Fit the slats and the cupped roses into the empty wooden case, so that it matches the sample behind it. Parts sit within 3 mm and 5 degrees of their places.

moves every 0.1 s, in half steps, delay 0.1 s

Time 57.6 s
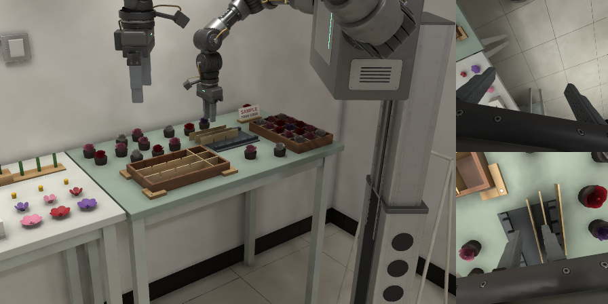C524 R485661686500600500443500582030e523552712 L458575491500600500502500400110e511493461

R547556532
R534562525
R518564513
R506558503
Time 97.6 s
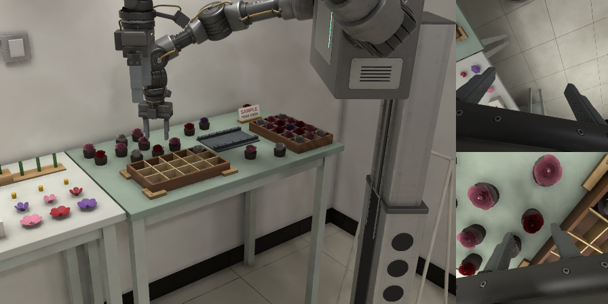C524 R439669655500600500599500485058e491567667 L458575491500600500502500400110e511493461

R499546501500500500497
R500530500
R500514500500500500497
hold
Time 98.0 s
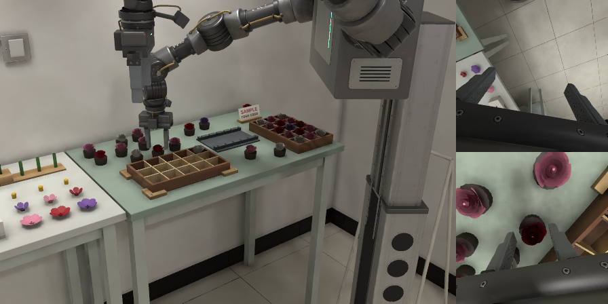C524 R439677655500600500599500485050e491574660 L458575491500600500502500400110e511493461

R500500500501500501497
hold
R499498501500500500497
hold
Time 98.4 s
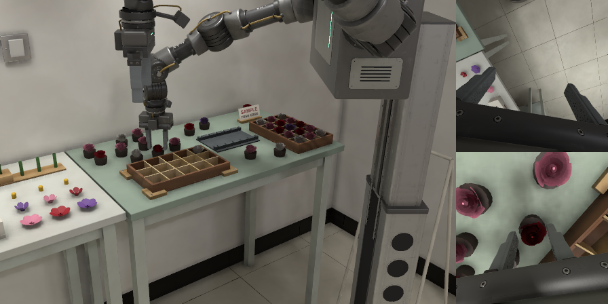C524 R439677655500600500599500485044e491575660 L458575491500600500502500400110e511493461

R500500500500500500497
hold
R501500499500500500497
R503484500
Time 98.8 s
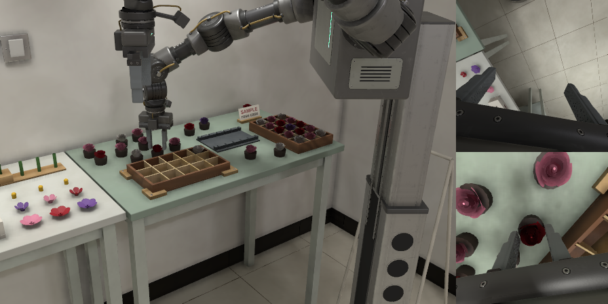C524 R439677655500600500599500485041e491575660 L458575491500600500502500400110e511493461

R500454500
R500422494e495438548
R506406480e498426548
R515418456
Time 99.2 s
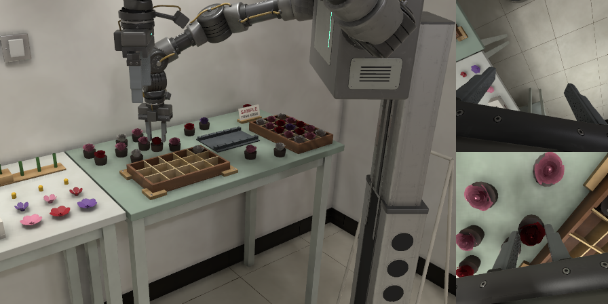C524 R439667654500600500599500485040e490569665 L458576491500600500502500400110e511493461

R521444425
R526476402
R528496392
R529504391
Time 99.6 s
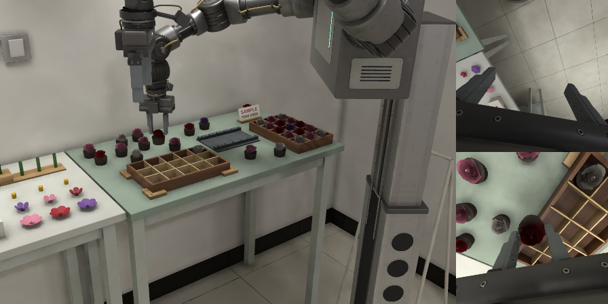C524 R443657639500600500599500485040e490561668 L458575491500600500502500400110e511493461

R529508394
R528506404
R523504416
R515502445
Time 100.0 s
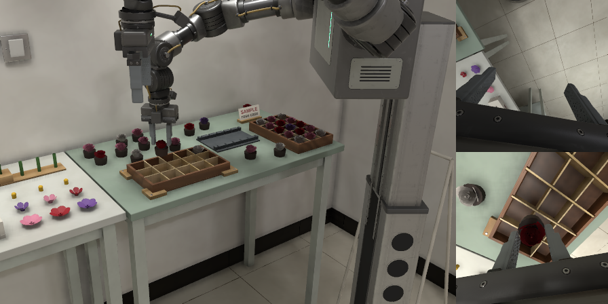C524 R448659620500600500599500485040e487563659 L458575491500600500502500400110e511493461

R508502472
hold
hold
hold
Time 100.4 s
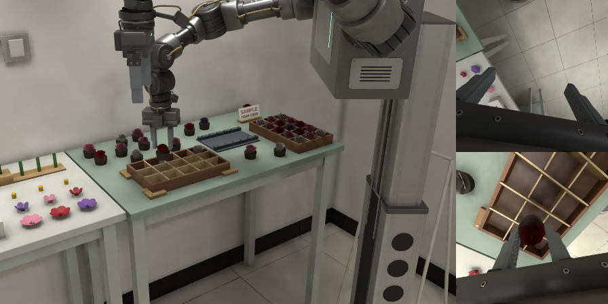C524 R449659614500600500599500485040e486564654 L458575491500600500502500400110e511493461

hold
hold
R500522500
R500546500e503522486
